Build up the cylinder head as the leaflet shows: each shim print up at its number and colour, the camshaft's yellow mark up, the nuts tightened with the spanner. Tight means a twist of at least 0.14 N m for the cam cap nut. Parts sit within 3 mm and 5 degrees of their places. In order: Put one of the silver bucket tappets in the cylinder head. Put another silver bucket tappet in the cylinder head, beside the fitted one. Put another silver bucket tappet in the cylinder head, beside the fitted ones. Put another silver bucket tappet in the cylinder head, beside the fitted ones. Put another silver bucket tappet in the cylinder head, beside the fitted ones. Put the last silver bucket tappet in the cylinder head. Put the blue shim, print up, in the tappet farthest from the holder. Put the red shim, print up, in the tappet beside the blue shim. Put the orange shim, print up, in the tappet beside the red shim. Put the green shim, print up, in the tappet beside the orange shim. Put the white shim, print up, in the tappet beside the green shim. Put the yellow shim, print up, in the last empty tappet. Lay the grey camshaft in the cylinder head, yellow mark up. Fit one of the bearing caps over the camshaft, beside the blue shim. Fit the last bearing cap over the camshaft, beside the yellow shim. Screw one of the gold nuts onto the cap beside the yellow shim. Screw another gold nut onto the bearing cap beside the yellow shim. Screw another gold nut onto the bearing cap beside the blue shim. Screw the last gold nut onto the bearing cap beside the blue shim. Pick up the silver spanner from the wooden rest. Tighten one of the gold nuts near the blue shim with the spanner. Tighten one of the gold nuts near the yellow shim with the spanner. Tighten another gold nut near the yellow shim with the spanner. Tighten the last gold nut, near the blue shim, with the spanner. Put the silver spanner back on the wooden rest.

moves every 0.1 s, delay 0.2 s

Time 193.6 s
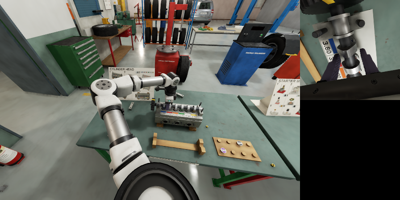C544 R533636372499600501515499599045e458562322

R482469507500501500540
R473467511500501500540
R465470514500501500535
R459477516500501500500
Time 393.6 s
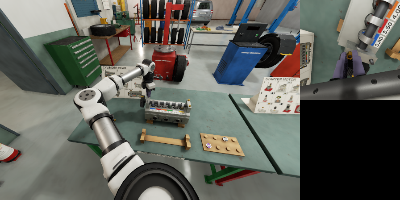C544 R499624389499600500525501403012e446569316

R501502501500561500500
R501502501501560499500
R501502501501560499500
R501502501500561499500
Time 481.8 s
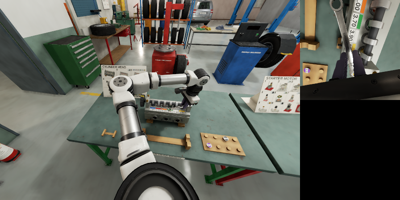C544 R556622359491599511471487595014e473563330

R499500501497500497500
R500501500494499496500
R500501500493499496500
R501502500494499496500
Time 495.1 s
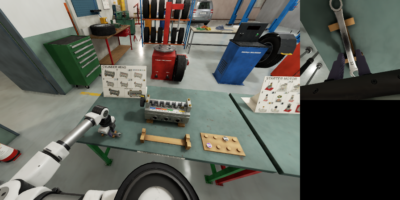C544 R435662336500600499522500598026e413590248

R502466498
R503461496e499485495
R505457494e499481493
R506454493501500500500
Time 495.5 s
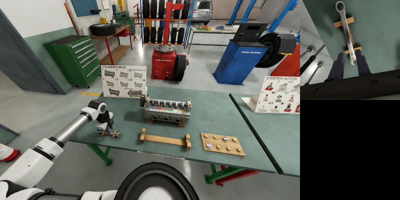C544 R436649335500600500522500598026e413584247

R507453492
R506455492
R505464493
R504474495
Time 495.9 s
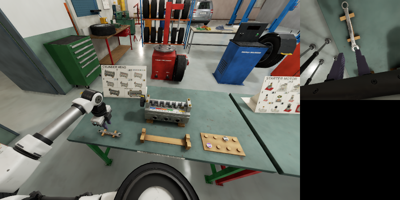C544 R438632332499600501522499598026e413576244

R502486497
hold
R500500500
hold
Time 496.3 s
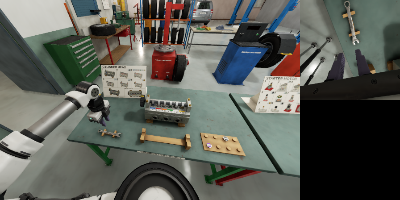C544 R440622330500600501522499598026e413570242

hold
hold
hold
hold
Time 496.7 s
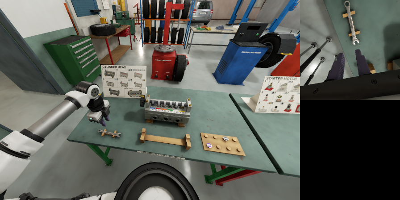C544 R440622330500600501522500598026e413570242

hold
hold
hold
hold
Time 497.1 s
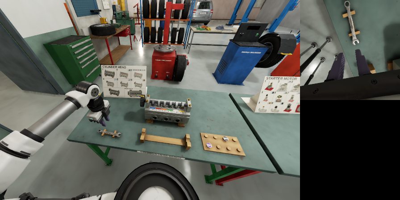C544 R440622330500600500522500598026e413570242

done
